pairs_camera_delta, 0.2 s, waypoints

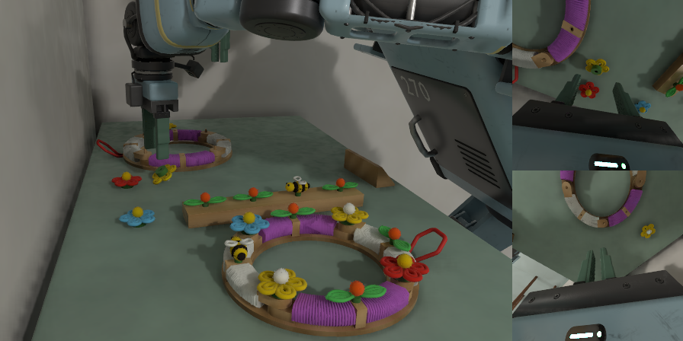R -82 -257 1030, -3 94 33, -93 -15 34, 12. L -178 -42 814, -4 94 33, 49 30 -82, 60. Base. Camera 305, 2 -94 -33

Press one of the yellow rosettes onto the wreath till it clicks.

L: position x=+0 y=+1 z=+1 | base forward=+0 left=+0 turn_left=+0.0
